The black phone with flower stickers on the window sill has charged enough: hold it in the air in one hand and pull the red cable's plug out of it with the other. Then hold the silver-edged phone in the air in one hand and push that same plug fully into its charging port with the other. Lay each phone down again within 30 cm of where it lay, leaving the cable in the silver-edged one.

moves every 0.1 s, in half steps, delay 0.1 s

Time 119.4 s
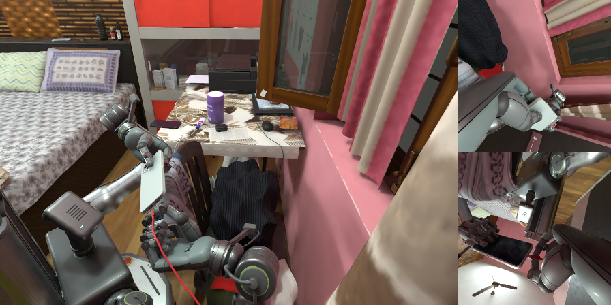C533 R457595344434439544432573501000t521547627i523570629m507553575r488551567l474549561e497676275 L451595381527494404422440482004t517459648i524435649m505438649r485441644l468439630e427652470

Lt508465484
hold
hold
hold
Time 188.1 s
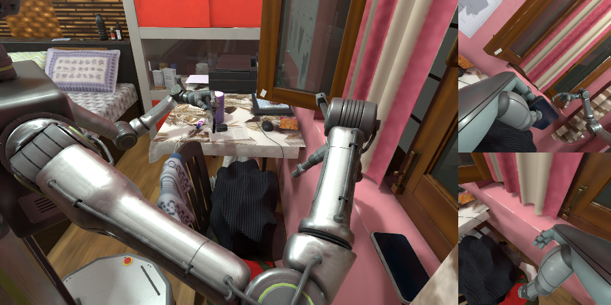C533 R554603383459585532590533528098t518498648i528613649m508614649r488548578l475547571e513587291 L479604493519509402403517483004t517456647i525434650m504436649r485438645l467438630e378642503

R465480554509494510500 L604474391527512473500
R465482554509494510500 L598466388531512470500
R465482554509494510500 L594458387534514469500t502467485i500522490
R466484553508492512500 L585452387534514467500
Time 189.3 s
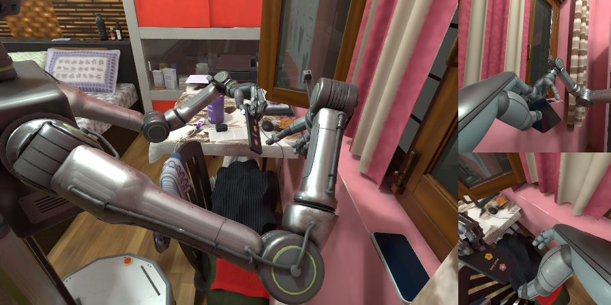C533 R538596409438569537578546543098t518498648i528613649m508614649r488548578l475547571e520599316 L517589443508553415426560531004t517456647i527434650m504436649r485438645l467438630e424616478

R471484535505494509500 L513484480524518480500t504467485i503524489
R479490523504496506500 L503490493516512489500
L499492497507506494500t504467485i500523490m501509496
hold
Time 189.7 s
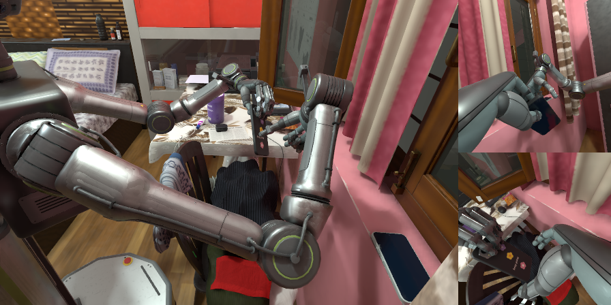C533 R533593415433565536573549547098t518498648i528613649m508614649r488548578l475547571e521601323 L521587439506564423438563547004t516456647i521433649m504436648r485439645l467438630e430606477

Li503524489
hold
hold
hold
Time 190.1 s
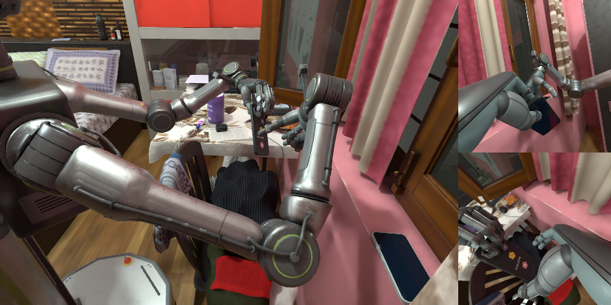C533 R533593415432564537573550548098t518498648i528613649m508614649r488548578l475547571e521601324 L521586438506565424439563548004t516456647i522433650m504436649r485439645l467438630e430605477

hold
L495496502
hold
hold
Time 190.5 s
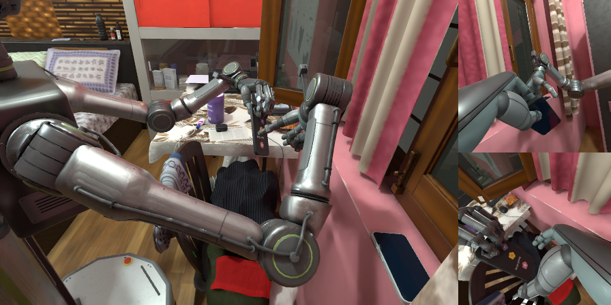C533 R533593416432564537573550548098t518498648i528613649m508614649r488548578l475547571e521601324 L521586439506565424439563548004t516456647i523433650m504436649r485439645l467438630e430605477

R493502506507498503500t500504500i500497500m500497500
R491510511515498507500t500505501i500499500m500499500
R486520518524498511500t500514501i499494501m500494500r500500498l500500498
R480528524529498513500t500501500i500498500m500498500r500500501l500499500
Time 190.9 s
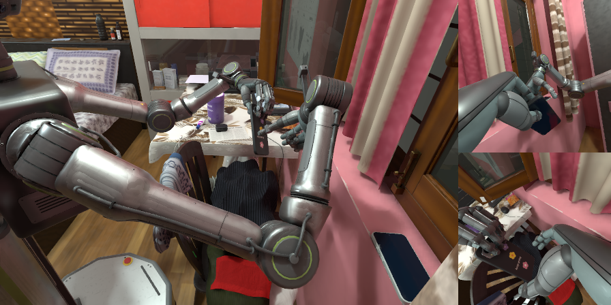C533 R532594416431562538572549550093t518501648i528612649m508612649r488548578l475547571e521602323 L520586439506565424439563548004t516456647i523433650m504436649r485439645l467438630e430605477

R474530528531498514500t500504500i500497500m500497500r499500500
R472528529527498512500t500495499i500500499r500500501l500500501
R471522526520500509500t500497500
R471516522511500505500
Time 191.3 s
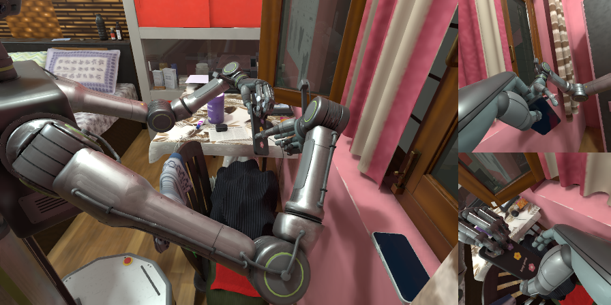C533 R529598421427550546567546558085t518506648i528608649m508609649r488548578l475546571e516609319 L521586439506565424439563548004t516456647i523433650m504436649r485439645l467438630e430605477

R472510518
R476506514
R485502509
R491500505
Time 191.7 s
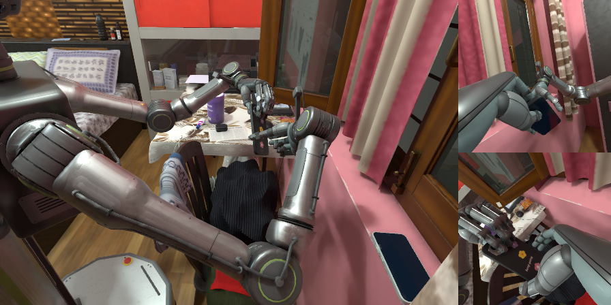C533 R525600424426547548566544560088t518502648i528609649m508609649r488548578l475547571e514614320 L520586439506565424439563548004t516456647i523433650m504436649r485439645l467438630e430605477

Lt505467486
R496498500
hold
hold
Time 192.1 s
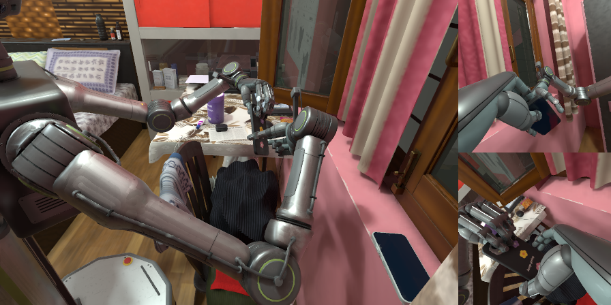C533 R525601425426547548566544560088t518502648i528609649m508609649r488548578l475547571e514615321 L521586439506565424439563548004t517456647i523433650m504436649r485439645l467438630e430605477

hold
Ri500497500m500498500
Rt500504500i500494500m500495500
Ri500494500
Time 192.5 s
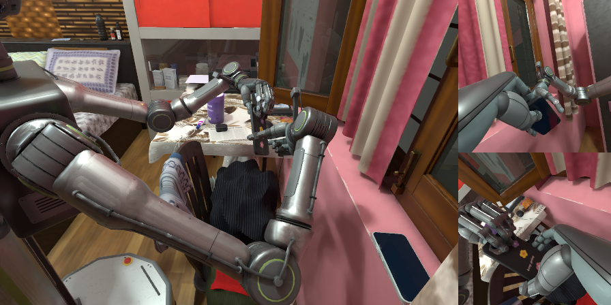C533 R525601425426547548566544560088t518502648i528608649m508608649r488548578l475547571e514615321 L521586439506565424439563548004t517456647i523433650m504436649r485439645l467438630e430605477

Ri500494500m500495500
Rt500504500i500499501m500495500
Rm500495500
Rt500504500i500501500m500495500
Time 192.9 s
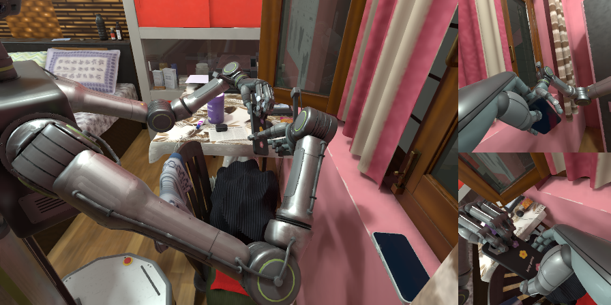C533 R525601425426547548566544560078t518507648i528603649m508602649r488548578l475547571e514615321 L520586439506565424439563548004t517456647i523433650m504436649r485439645l467438630e430605477

Rt500499500i500502500m500501500
Rt501512500i500495500m500494499r500500499l500500499
Rt501527497i499487499m500486497r500500497l501500497
Rt502538494i499481499m500480496r500500496
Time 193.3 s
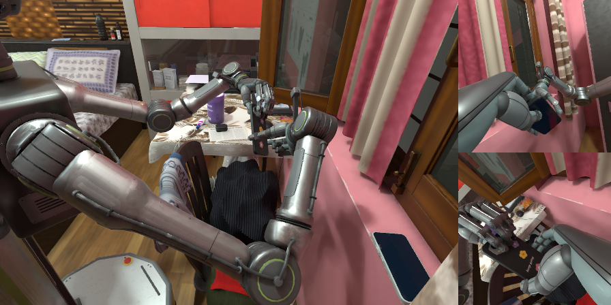C533 R525601425426547548566544560076t518509648i528604650m507602649r488548578l475547571e514615321 L520586439506565424439563548004t517456647i523433650m504436649r485439645l467438630e430605477

Rl501501497
Rt503538492i499480498m499477495r500500497l501501497
Rt503538493r500500497
Rr500500497l500500497
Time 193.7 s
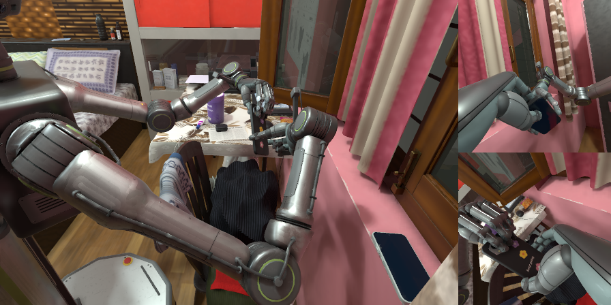C533 R525601425426547548566544560072t518512648i528602649m508601649r489548574l475547567e514615321 L521586439506565424439563548004t517456647i523433650m504436649r485439645l467438630e430605477

Rr500501497l500500497 Lt506467485r500503499
Ri499481498r500501497
Rm500479495r499501497l500501497
hold
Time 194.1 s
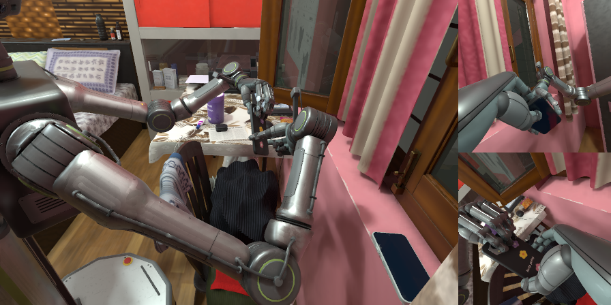C533 R525601425426547548566544560072t518511648i528601649m507600649r489548570l475548563e514615321 L520586439506565424439563548004t517456647i523433650m504436649r485439645l467438630e430605477

Rr499501498
Rm499479496l500501499
hold
Rr500502499
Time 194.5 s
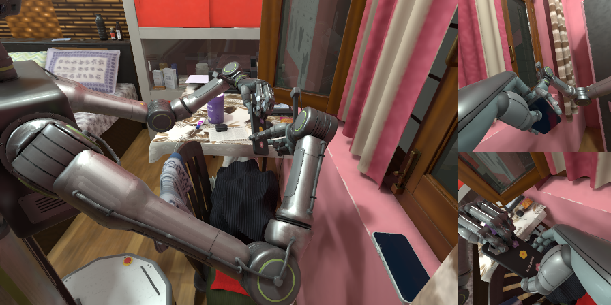C533 R525601425426547548566544560072t518511648i528601649m508600649r488549568l474549561e514615321 L520586439506565424439563548004t517456647i523433650m504436649r485439645l467438630e430605477

L496498500t504475490i501519492m501506497
Lt501491497i501506498m500502499r500501500
Lt500501500i499500500m500499500r500499500
Li499499500l500499500
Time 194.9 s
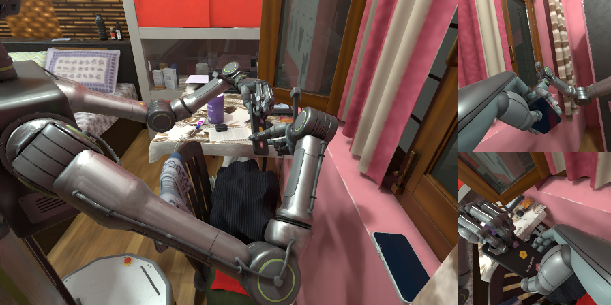C533 R525601425426547548566544560072t518511648i528601649m507600649r488551567l474549561e514615321 L520586439506565424439563548005t517457647i524433650m504436649r485439645l467438630e430605477

L496498498i499499500m500499500r500499500l500498500
Lt500500499m500499500r500498500
Lt500502500i499497500m500497500r500497500l500496500
Lt500506500i500493499m500492500r500492500l500493500
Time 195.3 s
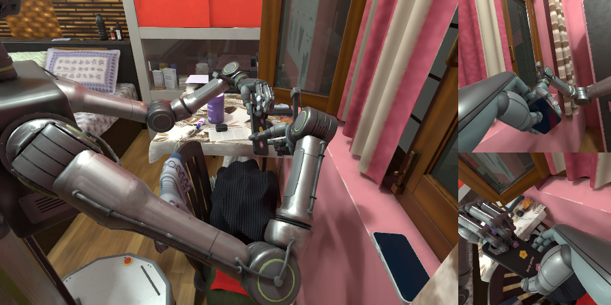C533 R525601425426547548566544560072t518511648i528601649m507600649r488551567l474549561e514615321 L520586439506564424439563548009t517459647i523431650m504434649r485437645l467437630e430605477

Lt501510500i501491499m500489500r501492499l500488500
Lt501508500i502492499m501490500r500487500l500490500
Lt501503500i502496500r500490500l500491500
Ll500493500
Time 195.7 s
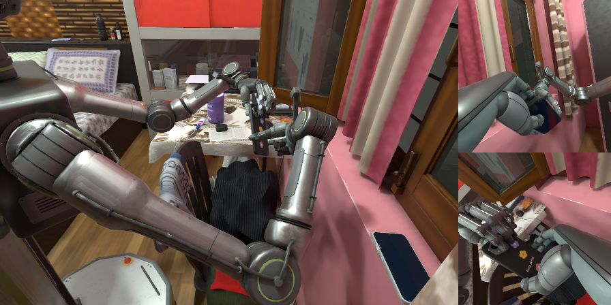C533 R525601425426547548566544560072t518511648i528601649m507600649r488551567l474549561e514615321 L521586439506564424439563548027t518468647i523423649m504424649r485428645l467426630e430605477

hold
hold
hold
R498508490 L494494504t500502501i500498500m500498500r500497500l501497500
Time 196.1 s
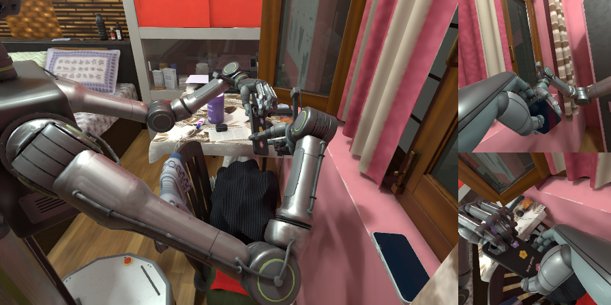C533 R525601425426547548566544560072t518511648i528601649m507600649r488551567l474549561e514615321 L521586439506564424439563548028t518467647i525421649m505421649r485421645l467419630e430605477

R499522478 L490492507t500506501i500494500m500494500r500494500l501493500
R501540463 L489488510t500509500i500491500m500491500r500491500l500490500
R504548451 L486486511t500511500i500489500m500489500r500489500l500489500
R520542441494504493500 L479484508t500511500i500489500m500489500r500489500l500489500
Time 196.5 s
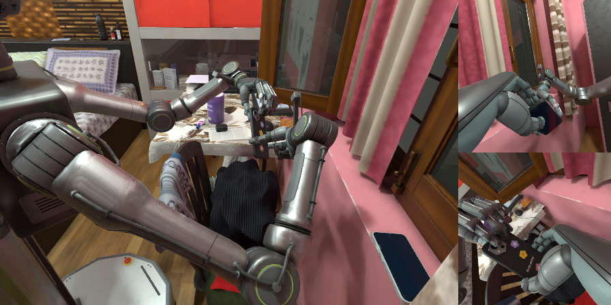C533 R525604422426547548566544560072t518511648i528601649m507600649r488551567l474549561e513616317 L520586440506564424439563548039t518472648i525416649m505416649r485415645l467412630e430605478

R538528434487508485500 L469482506t500512500i500489500m500489500r500489500
R560506430479512478500 L455478504t500509500i500492500m500492500r500492500l500492500
R576490429473516473500 L444474503m500495500
R585480428468518468500 L436472502
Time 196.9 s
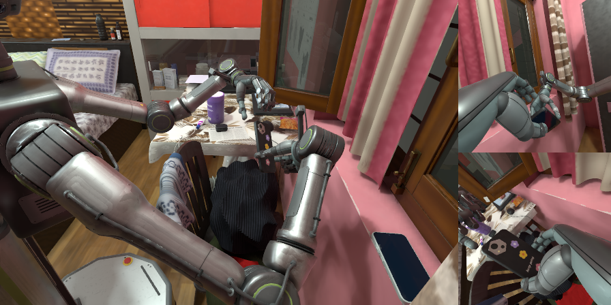C533 R530610412430553548571544556072t518511648i528601649m507600649r488551567l474549561e511612307 L516583441506565424439563548066t518486648i525402649m505402649r485402645l467401630e428607479

R587476427466518467500 L434470501
R587476427466518467500t502539493 L432468500
R589476428466518467500 L432468500
R589478428466520467500 L431468502
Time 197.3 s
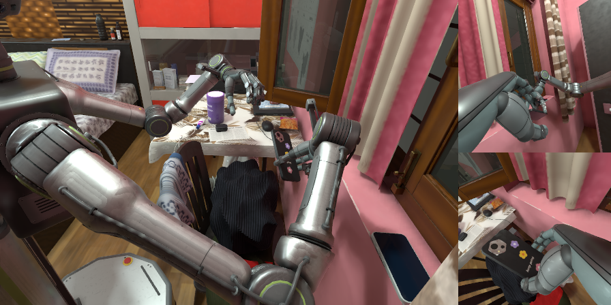C533 R545609400445572542582539541072t518511648i528601649m507600649r488551567l474549561e514601301 L507579441507565424439563548070t518488648i525401649m505400649r485400645l467397630e425612480

R587482432468520468500 L433470503
R586488435468518468500 L440472502
R583494441470518469500 L452478500
R580500444470518469500 L467486501
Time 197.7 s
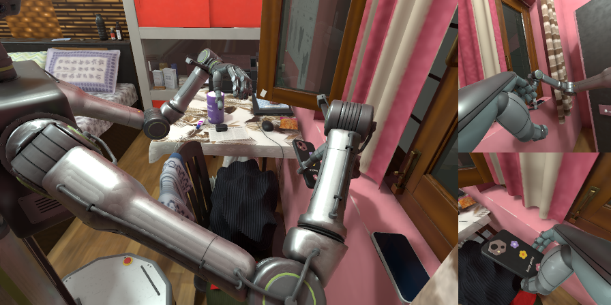C533 R560607389462587533592530525072t518511648i528601649m507600649r488551567l474549561e516595300 L497574442507565424439563548070t518488648i525401649m505400649r485400645l467397630e422616482

R577506449472516470500 L482492501
R573512454472516470500
R570516457473516473500
R568518460473516473500
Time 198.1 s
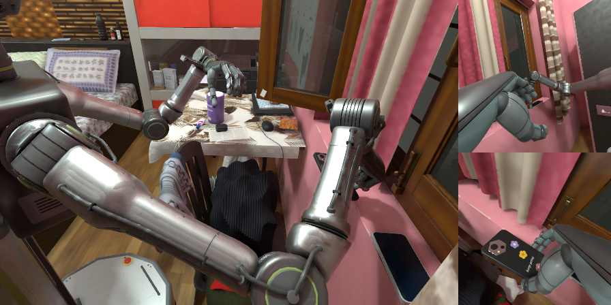C533 R573608379479596521597518513072t518511648i528601649m507600649r488551567l474549561e517595303 L493573442506565424439563548070t518488648i525401649m505400649r485400645l467397630e421617483

R565520461475514473500
R559518465477512477500
R551516470480510480500
R539512476483510484500
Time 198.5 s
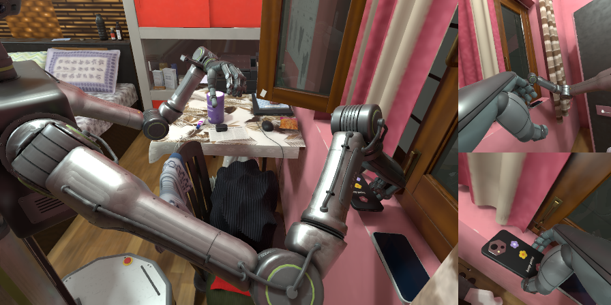C533 R585612372494599508600506503072t518511648i528601649m507600649r488551567l474549561e517599306 L493573442506565424439563548070t518488648i525401649m505400649r485400645l467397630e421617483

R529508484488508488500
R515504491
R506500496496502494500
hold
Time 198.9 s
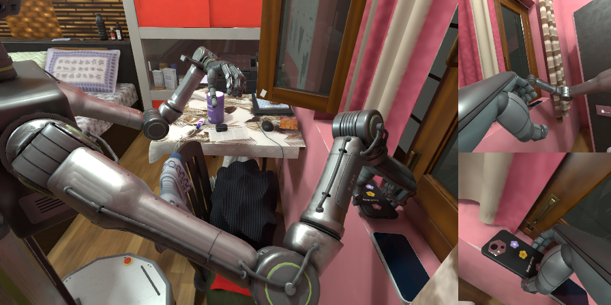C533 R591614368501600500600499498072t518511648i528601649m507600649r488551567l474549561e517602309 L493573442506565424439563548070t518488648i525401649m505400649r485400645l467397630e421617483

R498496499
hold
hold
hold
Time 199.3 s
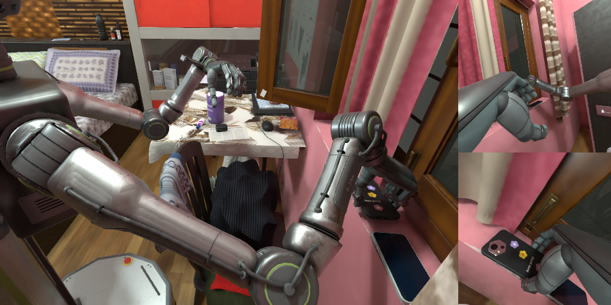C533 R592614368502600500600498498072t518511648i528601649m507600649r488551567l474549561e517602310 L493573442506565424439563548070t518488648i525401649m505400649r485400645l467397630e421617483

hold
hold
R497494501
hold
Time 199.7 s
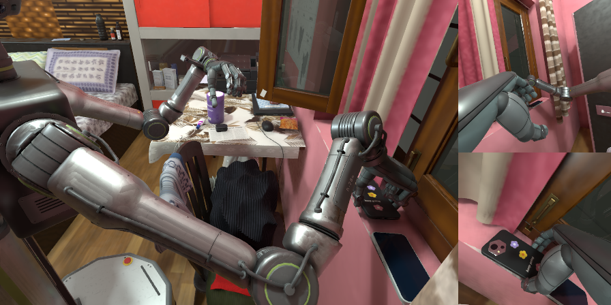C533 R592615368502600500600498498072t518511648i528601649m507600649r488551567l474549561e517602310 L493573442506565424439563548070t518488648i525401649m505400649r485400645l467397630e421617483

hold
R498508499503500499500
R499522497505500498500
R502530496506500496500
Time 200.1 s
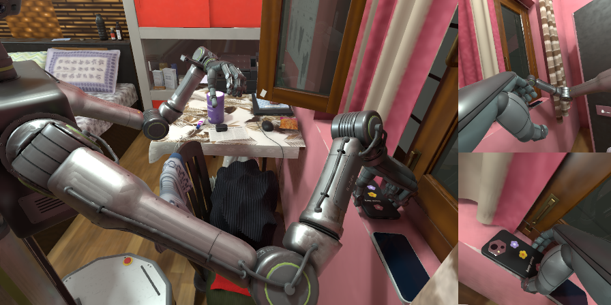C533 R592615368502600500600498498072t518511648i528601649m507600649r488551567l474549561e517602310 L493573442506565424439563548070t518488648i525401649m505400649r485400645l467397630e421617483

R502530495507500494500
R502520496
R499514497
R496506498
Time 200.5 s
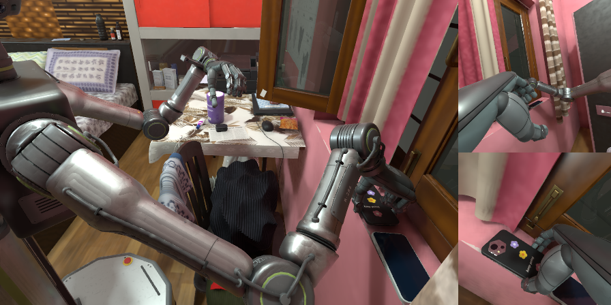C533 R593620368504600503600496498072t518511648i528601649m507600649r488551567l474549561e514605307 L493573442506565424439563548070t518488648i525401649m505400649r485400645l467397630e421617483

R496504500
hold
hold
hold
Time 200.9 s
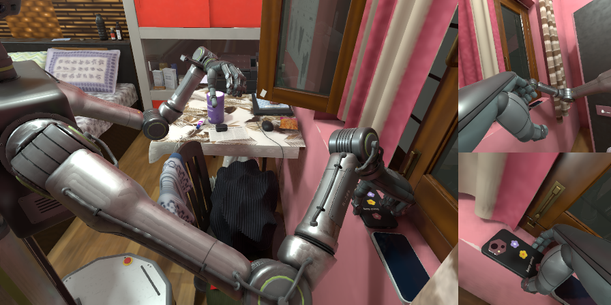C533 R593621368505600503600495498072t518511648i528601649m507600649r488551567l474549561e514606306 L493573442506565424439563548070t518488648i525401649m505400649r485400645l467397630e421617483

hold
hold
R498498499
hold
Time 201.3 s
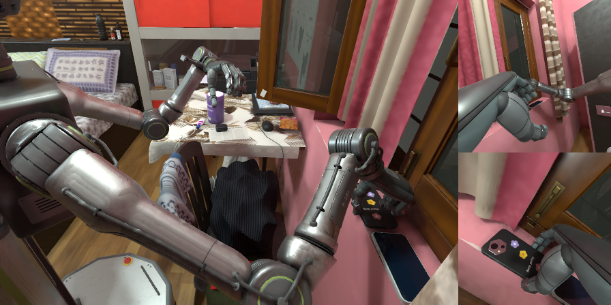C533 R593621368505600503600495498072t518511648i528601649m507600649r488551567l474549561e514606306 L493573442506565424439563548070t518488648i525401649m505400649r485400645l467397630e421617483

hold
Rt501530495i499486499m500484497
Rt500510500i500495500m500495500
Rt500499500i500501500m500501500
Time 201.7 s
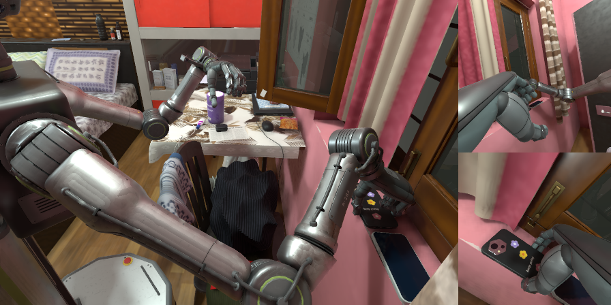C533 R593621368505600503600495498072t518511648i528601649m508600649r488551567l474549561e514606306 L493573442506565424439563548070t518488648i525401649m505400649r485400645l467397630e421617483

hold
Rt500501500i500502500
Rt500501500m500501500
Rt500499500i500503500m500504500
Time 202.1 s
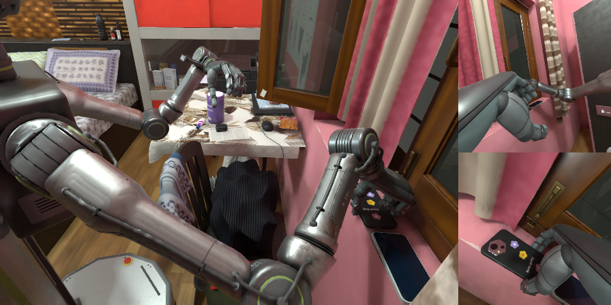C533 R593621368505600503600495498076t518508648i528602649m508601649r488551567l474549561e514606306 L493573442506565424439563548070t518488648i525401649m505400649r485400645l467397630e421617483

Rt500494500i500506500m500508500r500499502l500499502
Rt500491500i500508500m500512500r500496504l500499504
Rt500494500i500505500m500511500r500498507l501497505
Rt500499500m500508500r500499505l501498506
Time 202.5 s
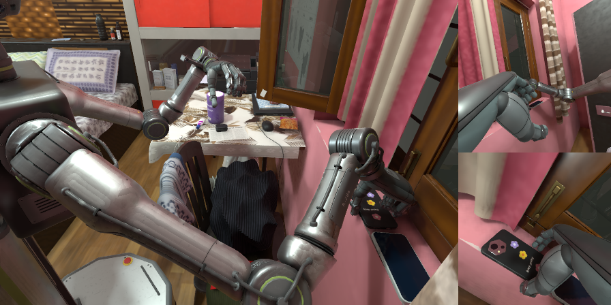C533 R593622368505600503600495498088t518503648i528608649m508608649r488549569l474548562e514606306 L493573442506565424439563548070t518488648i525401649m505400649r485400645l467397630e421617483

Rm500501500r500500503l500500504
Rm500497500r500500502l500500504
Rr500500502
Rm500497500r500500502
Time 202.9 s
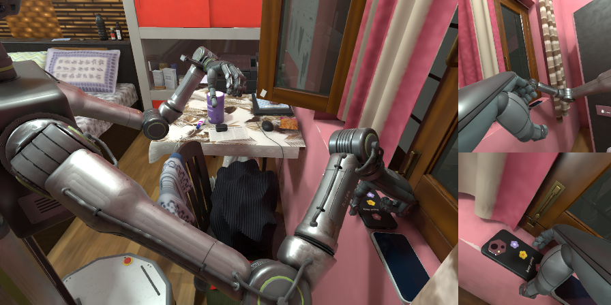C533 R593622368505600503600495498093t518501648i528610649m508614649r488548574l474547568e514606306 L493573442506565424439563548070t518488648i525401649m505400649r485400645l467397630e421617483

R496496500r500500503l501500501
Rm500498501
Rr500500502
Rm500499500
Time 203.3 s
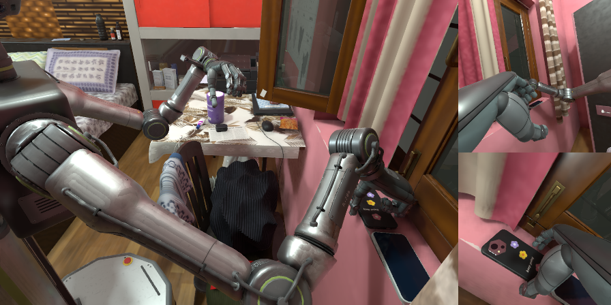C533 R593622368505600503600495498091t518501648i528610649m508611649r488548578l475547570e514606306 L493573442506565424439563548070t518488648i525401649m505400649r485400645l467397630e421617483

hold
R497494501
R496486500
R496474500
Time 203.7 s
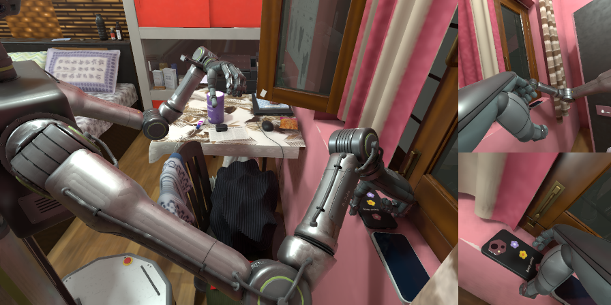C533 R593621368505600503600495498091t518501648i528610649m508610649r488548578l475547571e514606306 L493573442506565424439563548070t518488648i525401649m505400649r485400645l467397630e421617483

R494458499
R488444501
R470436504
R449432506
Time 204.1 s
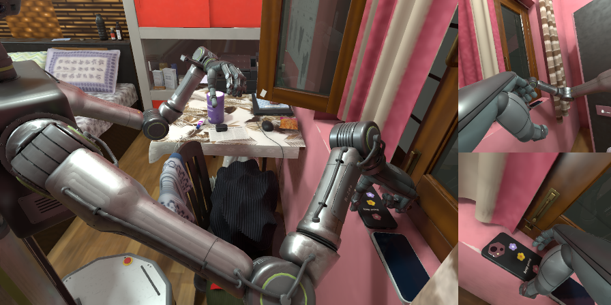C533 R592617368505600503600495498091t518501648i528610649m508610649r488548578l475547571e515603306 L493573442506565424439563548070t518488648i525401649m505400649r485400645l467397630e421617483

R423434510
R407436513
R395438514
R392442515
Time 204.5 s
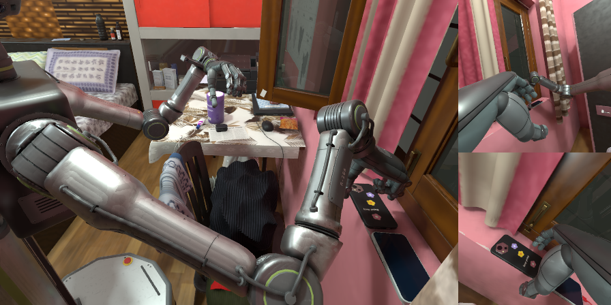C533 R583606369506600504600495498091t518501648i528610649m508610649r488548578l475547571e516598303 L493573442506564424439563548070t518488648i525401649m505400649r485400645l467397630e421617483

R405448512
R421458511
R447472505
hold
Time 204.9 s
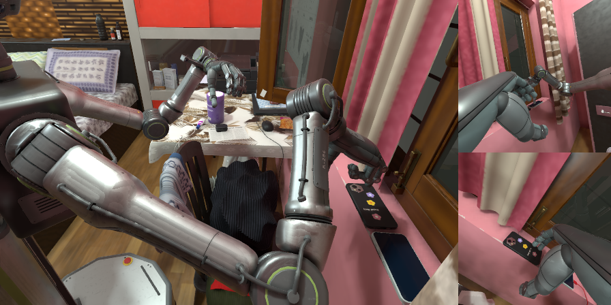C533 R568598372506600504600494498091t518501648i528610649m508610649r488548578l475547571e517594302 L493573442506564424439563548070t518488648i525401649m505400649r485400645l467397630e421617483

hold
hold
hold
hold
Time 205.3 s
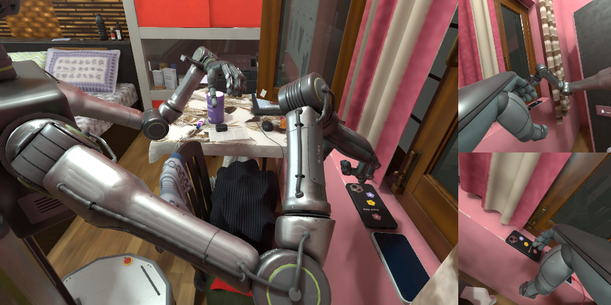C533 R564597372505600503600495498091t518501648i528610649m508610649r488548578l475547571e517592302 L493573442506565424439563548070t518488648i525401649m505400649r485400645l467397630e421617483

hold
hold
hold
hold
